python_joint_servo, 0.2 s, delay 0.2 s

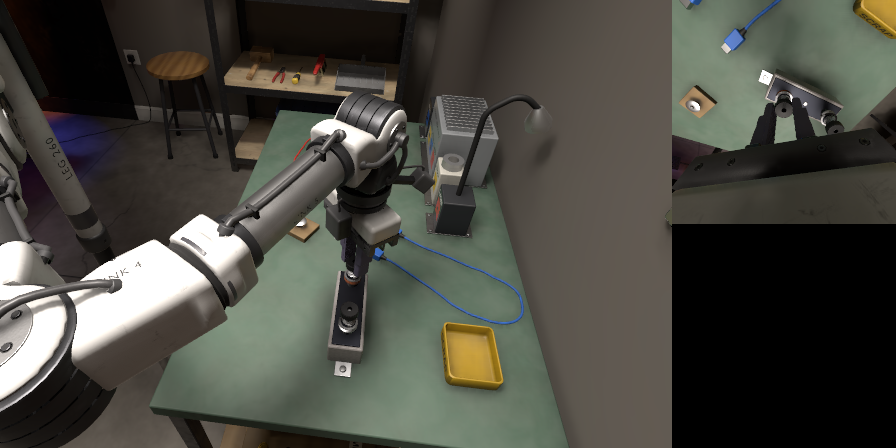R joints 36 89 -84 109 91 -96 -159, 689 152 959, 0 0 -100, 79 -61 0, 23. Torso joints 662. Base. Camera 782 -235 1408, -22 69 -69, 94 35 4
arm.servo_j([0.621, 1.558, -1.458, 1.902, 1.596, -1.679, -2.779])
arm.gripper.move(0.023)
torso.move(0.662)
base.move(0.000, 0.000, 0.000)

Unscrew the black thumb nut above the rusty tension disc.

arm.servo_j([0.621, 1.550, -1.458, 1.903, 1.587, -1.681, -2.164])
arm.gripper.move(0.038)
torso.move(0.664)
